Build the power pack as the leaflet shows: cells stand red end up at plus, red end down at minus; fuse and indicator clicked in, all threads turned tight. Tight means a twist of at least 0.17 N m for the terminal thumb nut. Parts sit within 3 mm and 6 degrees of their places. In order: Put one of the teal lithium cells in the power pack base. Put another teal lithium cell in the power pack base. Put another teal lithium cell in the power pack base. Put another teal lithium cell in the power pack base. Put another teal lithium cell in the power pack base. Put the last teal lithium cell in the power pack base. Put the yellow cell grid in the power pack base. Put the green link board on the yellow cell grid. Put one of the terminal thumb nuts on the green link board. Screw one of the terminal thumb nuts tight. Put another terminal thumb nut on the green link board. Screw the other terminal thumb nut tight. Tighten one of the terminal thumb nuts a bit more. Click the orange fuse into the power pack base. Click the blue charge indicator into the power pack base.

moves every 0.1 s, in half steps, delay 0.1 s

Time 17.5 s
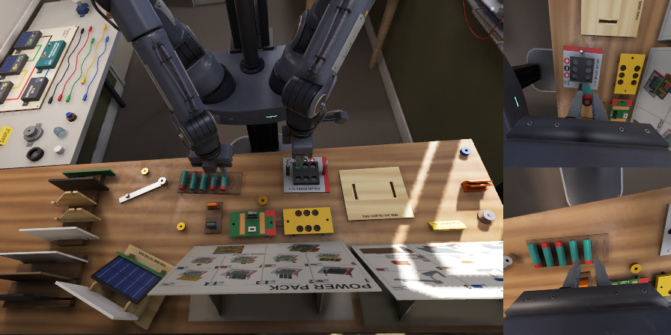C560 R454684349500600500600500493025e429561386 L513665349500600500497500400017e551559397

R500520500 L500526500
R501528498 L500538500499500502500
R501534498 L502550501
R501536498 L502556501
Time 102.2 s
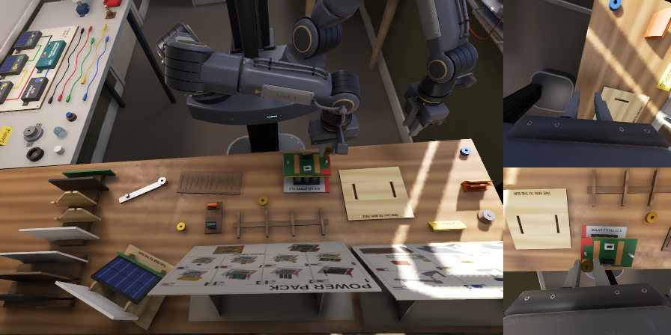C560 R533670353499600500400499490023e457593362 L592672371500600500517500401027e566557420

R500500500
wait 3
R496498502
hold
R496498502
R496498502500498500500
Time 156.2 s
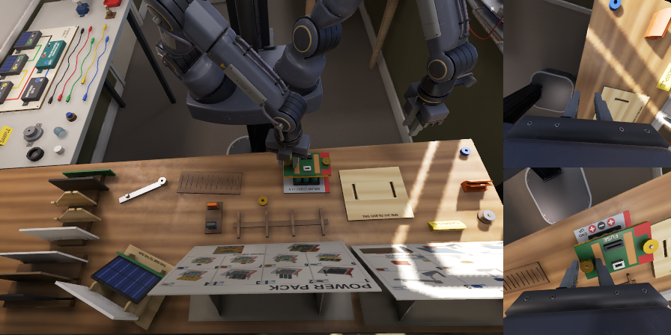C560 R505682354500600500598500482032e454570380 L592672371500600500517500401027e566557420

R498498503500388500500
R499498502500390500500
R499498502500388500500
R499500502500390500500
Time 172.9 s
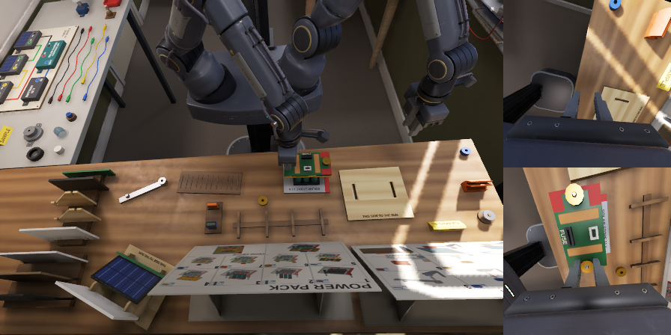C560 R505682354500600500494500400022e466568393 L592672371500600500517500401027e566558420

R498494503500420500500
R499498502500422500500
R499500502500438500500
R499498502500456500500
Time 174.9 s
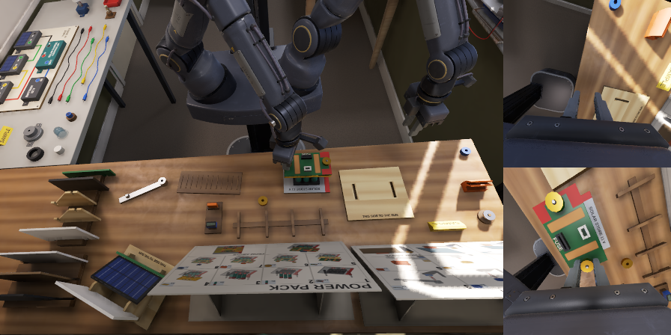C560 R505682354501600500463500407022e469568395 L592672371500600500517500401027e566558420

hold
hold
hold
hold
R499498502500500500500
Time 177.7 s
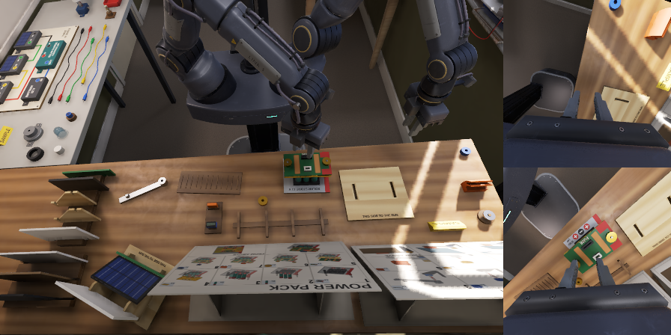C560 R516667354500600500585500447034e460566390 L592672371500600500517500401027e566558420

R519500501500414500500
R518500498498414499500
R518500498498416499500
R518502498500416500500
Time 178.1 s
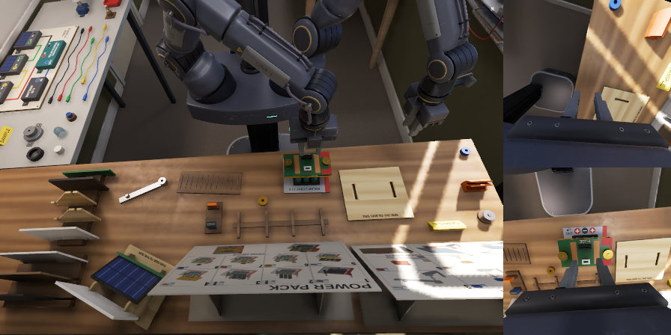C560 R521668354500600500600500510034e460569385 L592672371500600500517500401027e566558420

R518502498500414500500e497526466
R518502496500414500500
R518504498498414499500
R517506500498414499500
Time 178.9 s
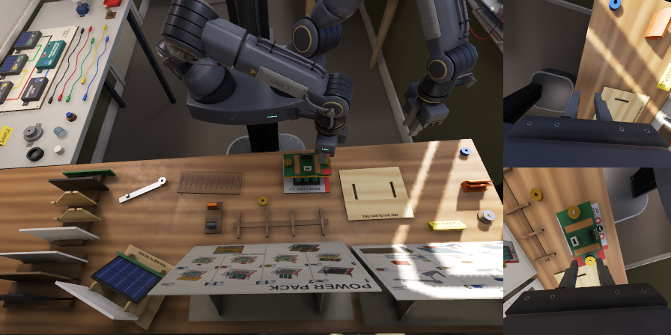C560 R529670352500600500524500597034e460580373 L592672371500600500517500401027e566558420

R514508505498440499500
R509506504498460499500
R505502503500478500500
R500500503500490500500
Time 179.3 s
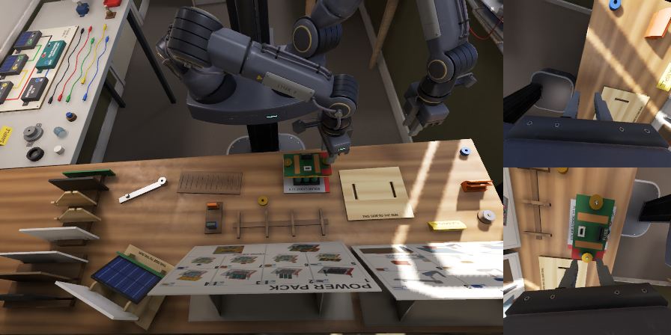C560 R533672353500600500477500597034e462584371 L592672371500600500517500401027e566558420

hold
hold
hold
R496504502
R496508502
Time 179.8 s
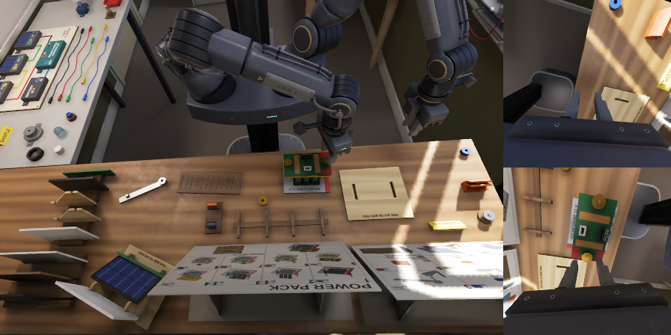C560 R533672353500600500475500597034e462584370 L592672371500600500517500401027e566558420

R499516502
R499520502
R499524502
R499526502
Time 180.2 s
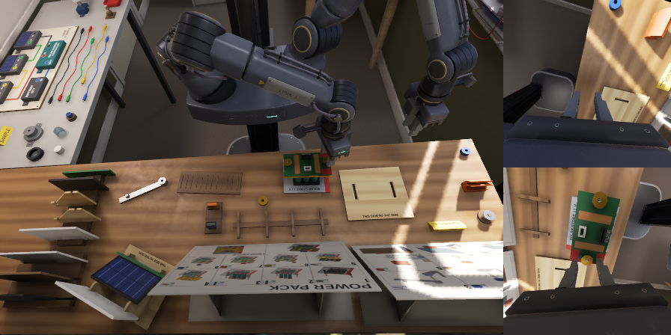C560 R533676353500600500475500597034e463586370 L592672371500600500517500401027e566558420

R499524502
R499516502
R498510503
R498506503
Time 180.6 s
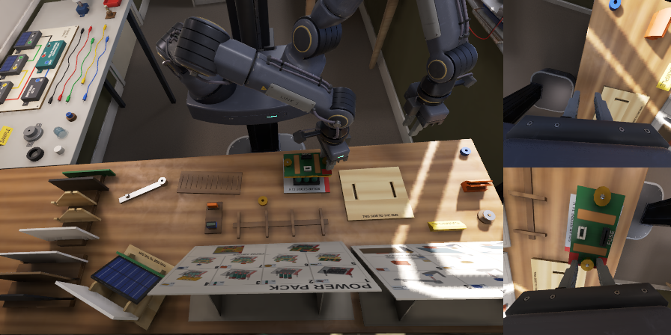C560 R533681353500600500475500597034e464588369 L592672371500600500517500401027e566558420

hold
hold
hold
R499498502500514500481
R499500502500532500500
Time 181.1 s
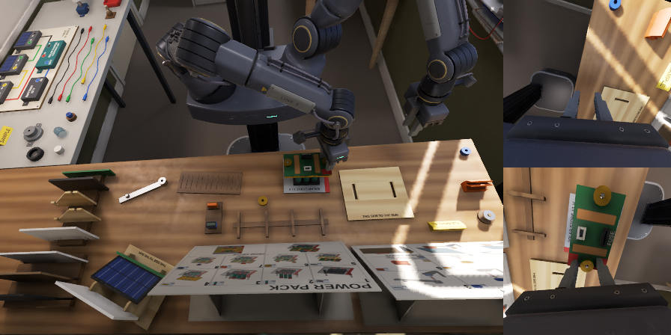C560 R533682353500600500475500597034e464588369 L592672371500600500517500401027e566558420

R499500502500562500500
R498500503500590500500e512490514
R496500502500602500500
R496502502500602500500
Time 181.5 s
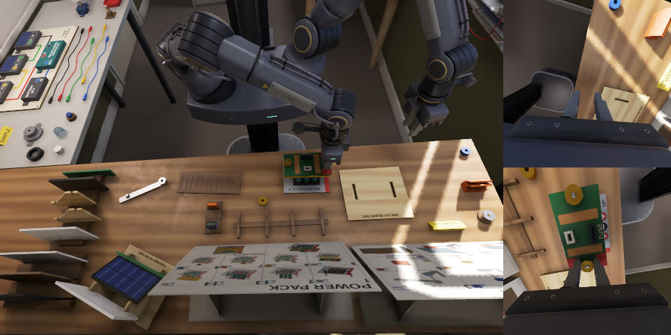C560 R533682353500600500510500599024e466586371 L592672371500600500517500401027e566557420

R496502502500604500500
R498502503500600500500
R498502503500574500490
R498502503500550500500
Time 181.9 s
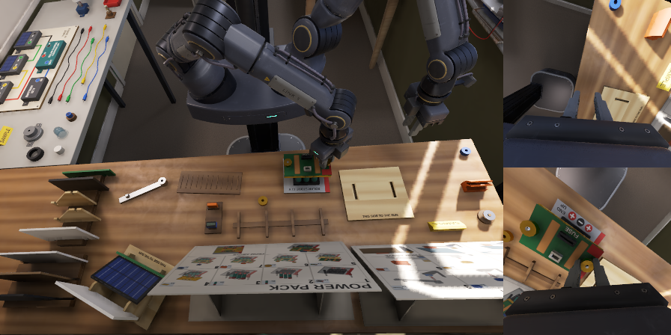C560 R533682353500600500577500564022e470583376 L592672371500600500517500401027e566557420

R498502503500538500500
R498502503500536500500
R498502503500536500500
R498502503500536500500
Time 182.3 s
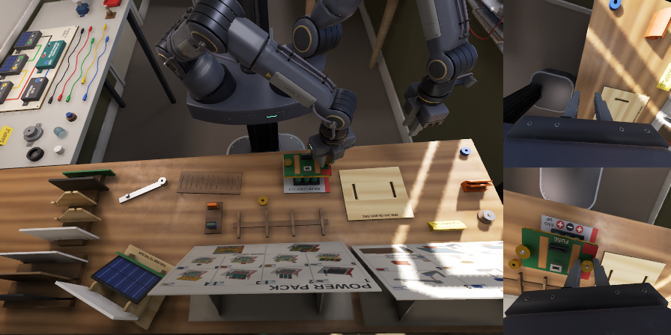C560 R533682353500600500596500527022e472582379 L592672371500600500517500401027e566557420

R498502503500536500500
R498502503500534500500
R498502503500534500500
R498502503500534500500
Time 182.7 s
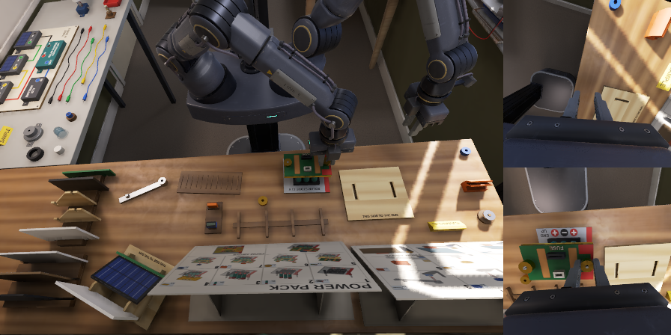C560 R533682353500600500600500500022e473581381 L592672371500600500517500401027e566557420

R498502503500536500500
R498502503500540500500
R498502503500564500500
R498502503500590500500e516500519
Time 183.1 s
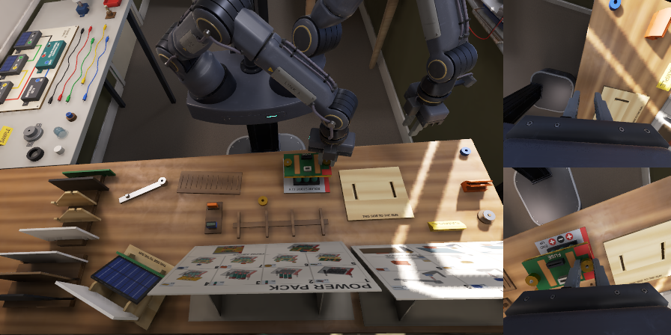C560 R533682353500600500596500473022e475580383 L592672371500600500517500401027e566557420

R498502503500602500500
R498502503500600500500
R498502503500578500500
R498502503500550500500
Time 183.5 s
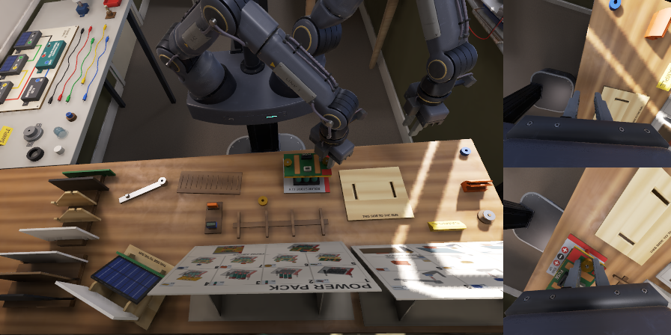C560 R533682353500600500555500417022e479579389 L592672371500600500517500401027e566558420

R499502502500538500500
R499502502500536500500
R499502502500536500500
R499502502500534500500
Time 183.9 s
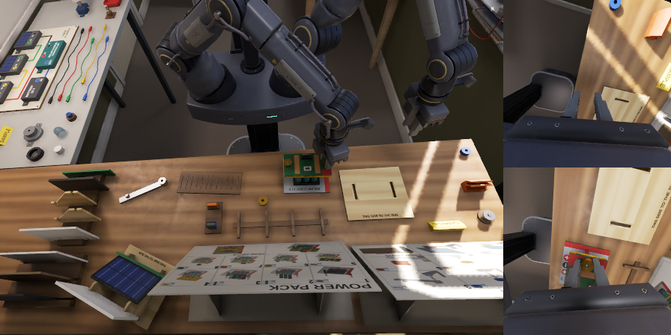C560 R533682353500600500525500403022e481579391 L592672371500600500517500401027e566558420

R499498502500490500500
hold
hold
hold
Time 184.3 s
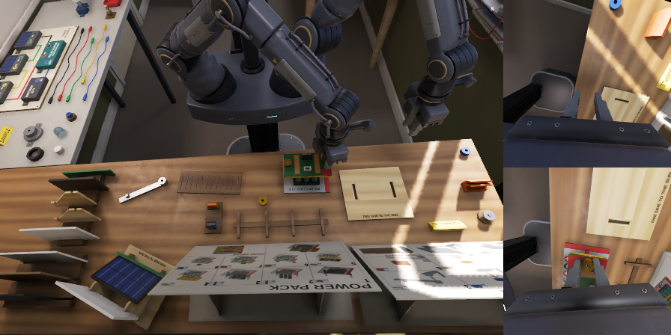C560 R533682353500600500522500402022e481579392 L592672371500600500517500401027e566558420

hold
R499498502500508500500
R499498502500522500500
R499500502500538500500
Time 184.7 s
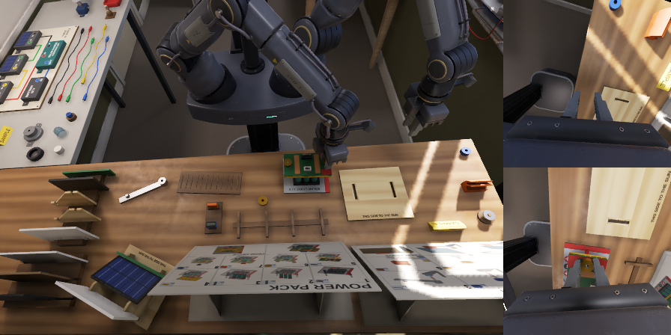C560 R533682353500600500518500402022e481579392 L592672371500600500517500401027e566558420

R499500502500548500500
R499502502500550500500
R499502502500550500500
R499502502500536500500
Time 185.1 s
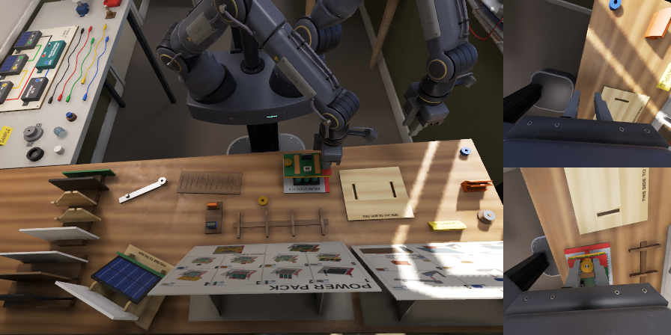C560 R533682353500600500484500401022e483580395 L592672371500600500517500401027e566558420

R499502502498518499500
R499502502498512499500
R499502502500512500500
R499502502500510500500
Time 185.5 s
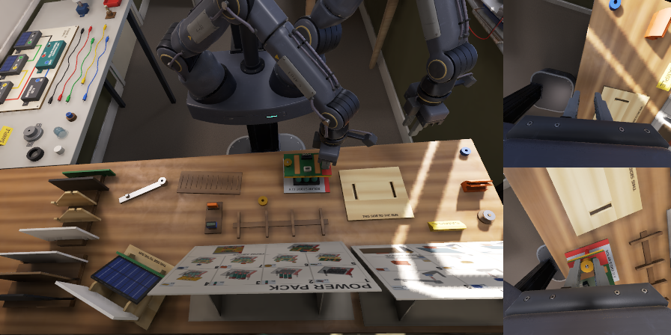C560 R533682353500600500471500404022e484580396 L592672371500600500517500401027e566558420

R499502502500510500500
hold
hold
R499498502500500500500
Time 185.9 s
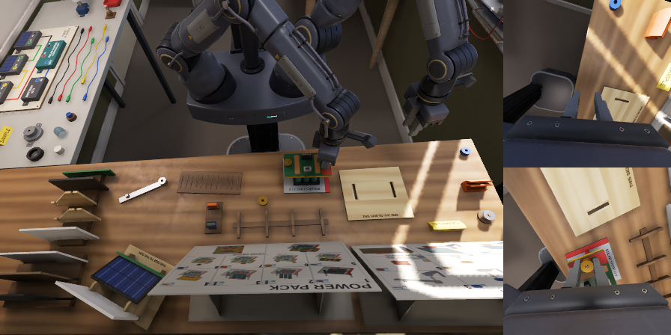C560 R533682353500600500467500406022e485580397 L592672371500600500517500401027e566558420

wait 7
R499498502500500500512
hold
hold
hold
hold
hold
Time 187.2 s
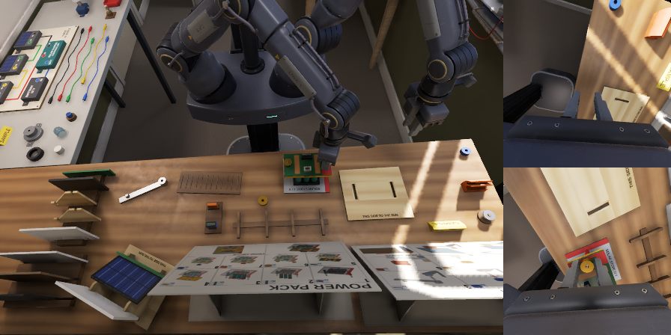C560 R533682353500600500467500406034e485580397 L592672371500600500517500401027e566558420

hold
R496496502
R496492502500502500500
R493480500
R487464498498498499490
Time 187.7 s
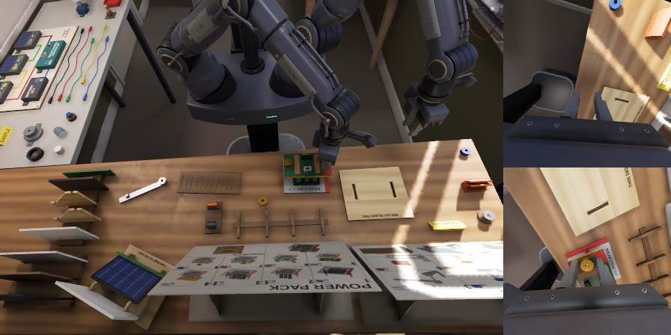C560 R533681353500600500466500406034e485579397 L592672371500600500517500401027e566558420

R467454494498494499500
R442452488500490500500
R416462480502486501500
R397474473500482500500
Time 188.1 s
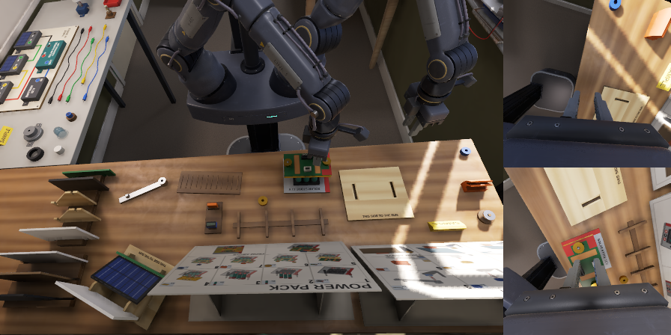C560 R524672350501600500471500404024e478573398 L592672371500600500517500401027e566558420

R386486470500480500500
R379494470500478500500
R379504473500478500500
R381512474499480502500
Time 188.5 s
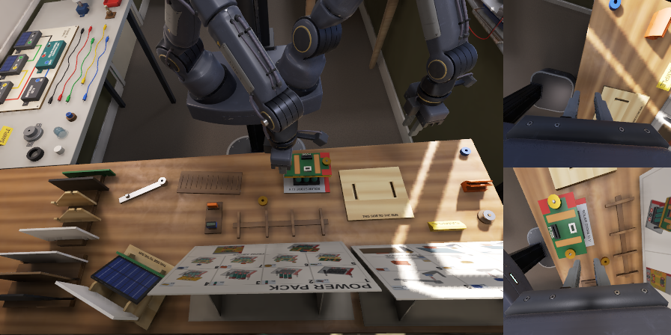C560 R499669343501600500487500401024e462565394 L592672371500600500517500401027e566558420

R380518476499482502500
R380524476500484500500
R380530471500488500500
R387534469500492500500
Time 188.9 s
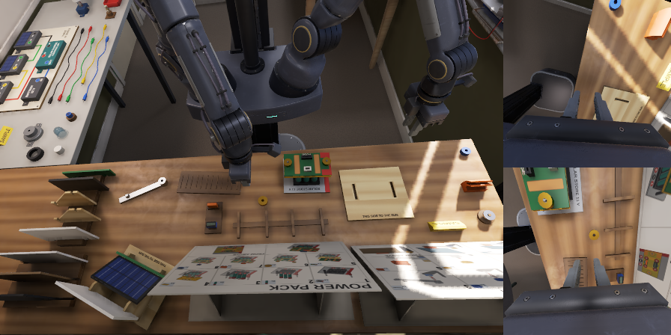C560 R476673338501600500499500400024e447562389 L592672371500600500517500401027e566558420

R394536469
R409532472
R432524478
R454516485499500502500
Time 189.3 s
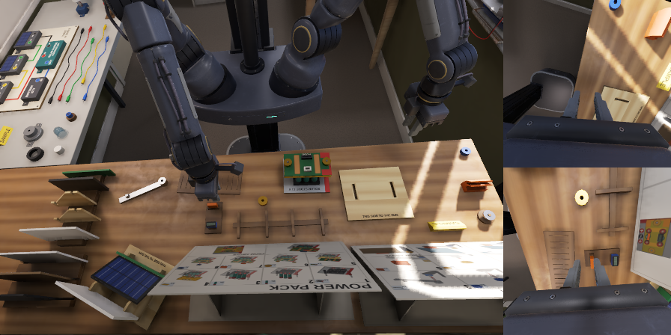C560 R451682330501600500502500400024e437565382 L592672371500600500517500401027e566558420

R479508492
R491504499
hold
hold
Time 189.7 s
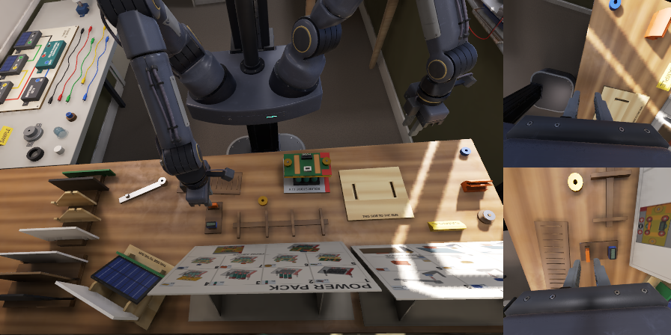C560 R447684328500600500503500400024e435566379 L592672371500600500517500401027e566558420

R499500502
R499504502
R498510499500502500500e495508489
R498522499
R498530499500502500500
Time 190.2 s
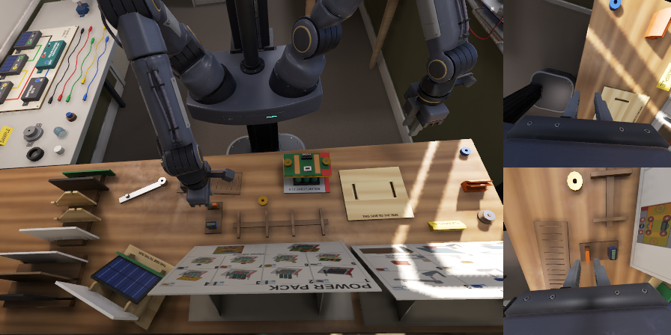C560 R447685328500600500502500400024e434567378 L592672371500600500517500401027e566558420

R500534500500502500500
R499534502
R499530502
R499520502
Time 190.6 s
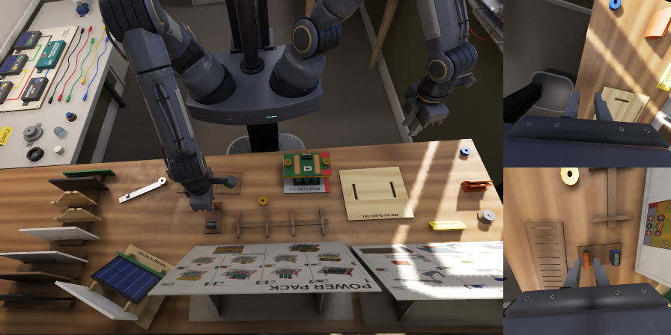C560 R447693328500600500501500400024e436571374 L592672371500600500517500401027e566558420

R499512502
R499506502
hold
hold
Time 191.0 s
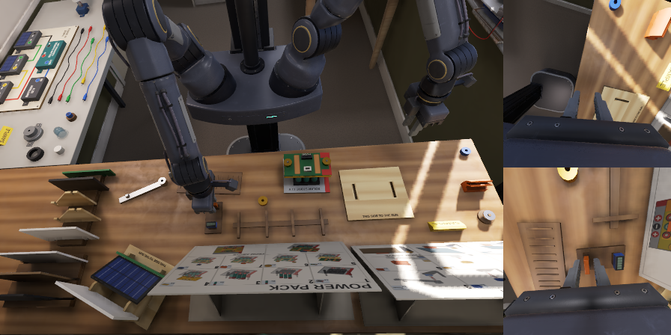C560 R447696328500600500501500400024e437573372 L592672371500600500517500401027e566558420

R499498502500500500476
hold
hold
hold
hold
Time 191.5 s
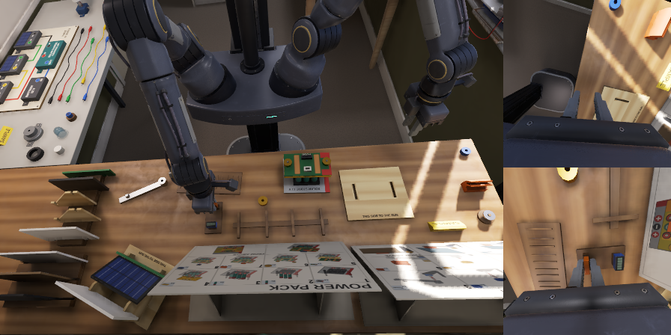C560 R447696328500600500501500400008e437573372 L592672371500600500517500401027e566558420

hold
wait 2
R498494503
R498484503
R502468504500496500500
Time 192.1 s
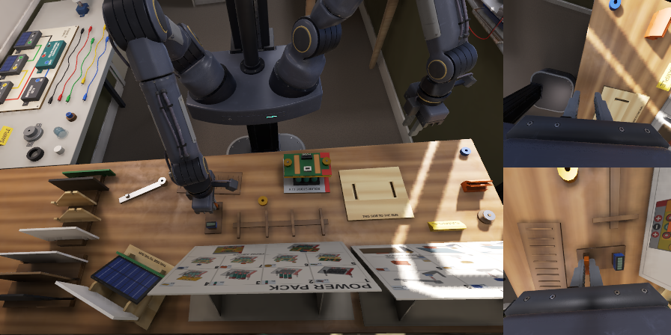C560 R447696328500600500501500400008e437573372 L592672371500600500517500401027e566558420

R508452506500490500500
R522442513500476500500
R537436524500458500500
R554438531500438500500
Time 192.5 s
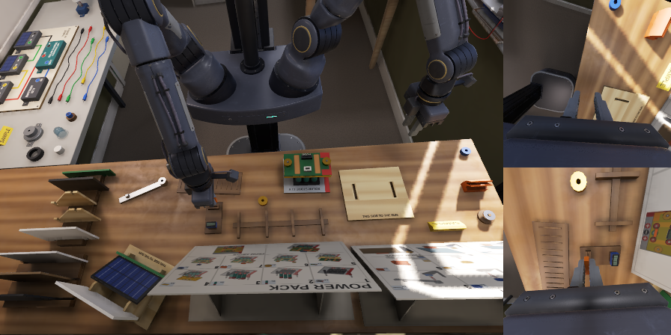C560 R450686329500600500511500401008e435568378 L592672371500600500517500401027e566558420

R567446538501424498500
R573454539501416498500
R574460538500412500500
R573466535500412500500
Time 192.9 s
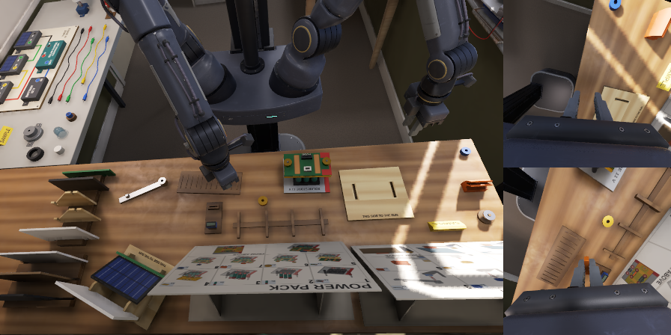C560 R464674337500600500561500421008e434562386 L592672371500600500517500401027e566558420

R568472532500414500500
R568474529501412498500
R566478528501412498500
R559484525500414500500
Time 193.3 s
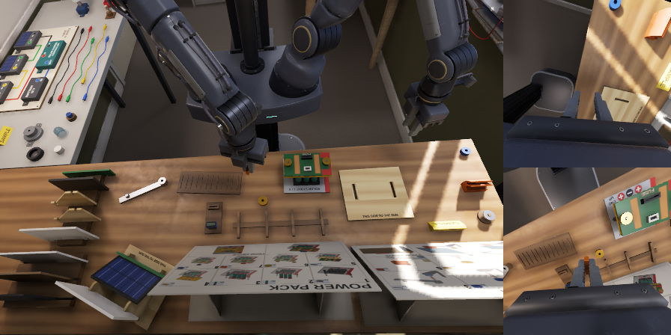C560 R480667344500600500597500477008e435561387 L592672371500600500517500401027e566558420

R560486526500412500500
R559490525500414500500
R559492525500412497500
R559496525501412498500
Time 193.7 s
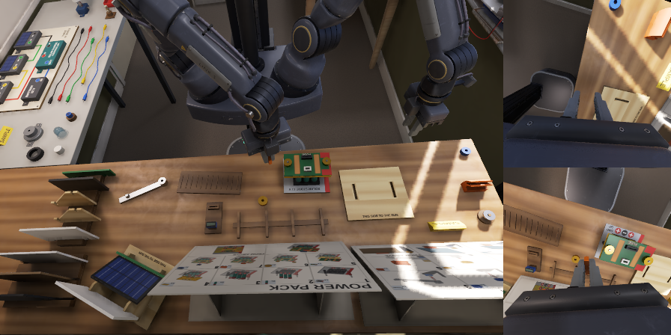C560 R494664349500600500591500542008e438563385 L592672371500600500517500401027e566558420

R561500524500414500500
R566508525498414499500e529530469
R565512526498416499500
R557516523500428500500
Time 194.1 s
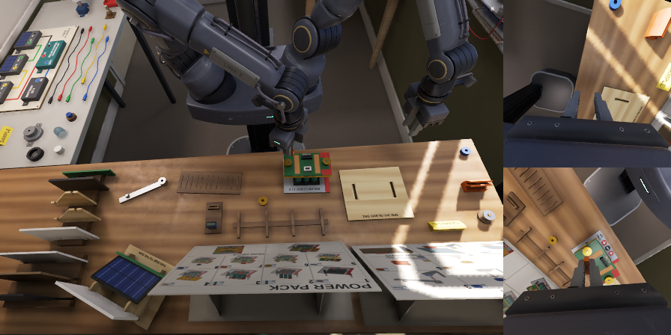C560 R508665354500600500545500589008e444568379 L592672371500600500517500401027e566558420

R547518521501446498500
R530514514500466497500
R514510508498484499500
R504504505500494500500
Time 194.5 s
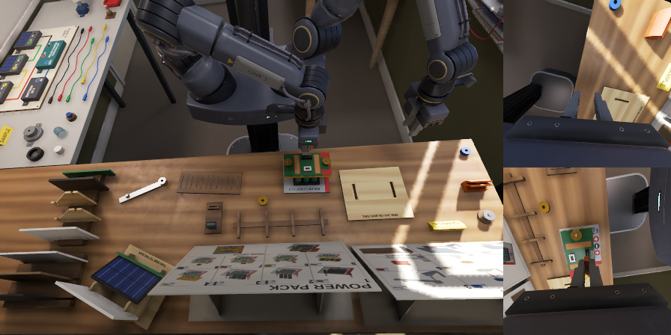C560 R518668358501600500504500600008e450574375 L592672371500600500517500401027e566558420

hold
hold
hold
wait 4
R497504500
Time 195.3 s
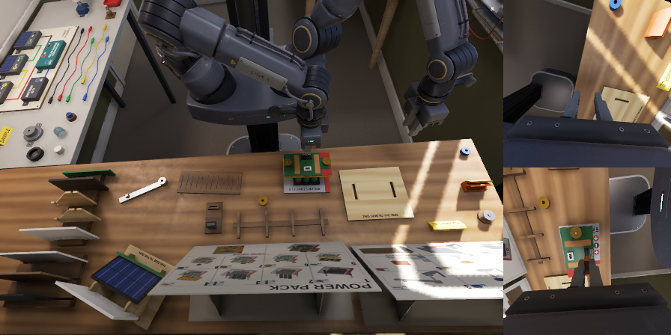C560 R519669358500600500502500600008e451574375 L592672371500600500517500401027e566558420

R497510500
R497518500
R499522502498502499500
R498524503
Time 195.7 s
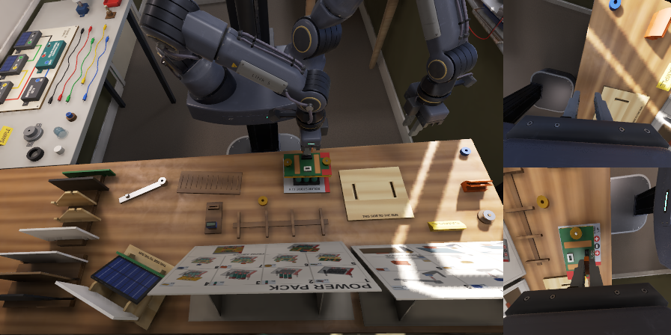C560 R519672358501600500502500600008e452575374 L592672371500600500517500401027e566558420

R498522503
R496518502
R497514500
R499512502
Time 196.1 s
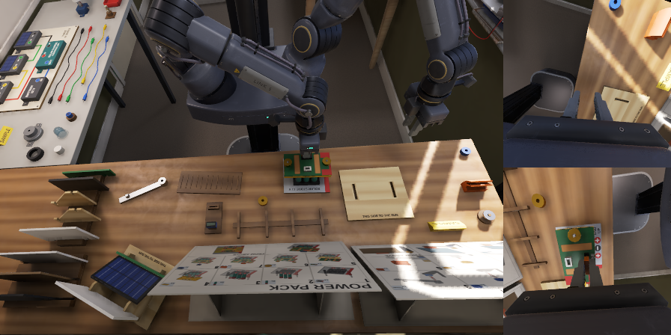C560 R519677358501600500502500600008e453577373 L592672371500600500517500401027e566558420

R499516502
R499520502
R499524502
R499526502
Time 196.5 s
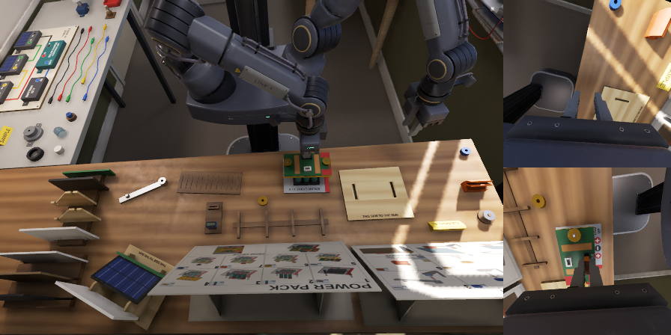C560 R519677358500600499502501600008e454577373 L592672371500600500517500401027e566558420

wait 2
R499522502
R499518502
R499514502
R499508502
R499504502
R499500502
hold
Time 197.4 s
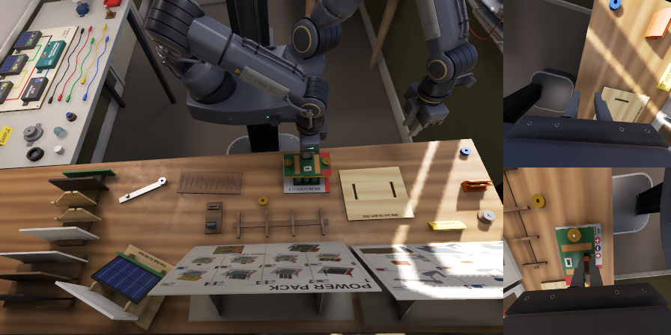C560 R519677358500600500502500600008e454577373 L592672371500600500517500401027e566558420

hold
hold
R497502500
R497504500
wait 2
R496506502
hold
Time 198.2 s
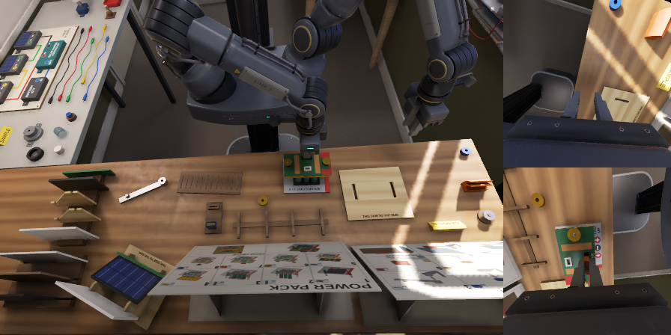C560 R519677358501600500502500600008e454577373 L592672371500600500517500401027e566558420

R497504500
hold
R497504500
R497506500
hold
R496508502
hold
R496510502
hold
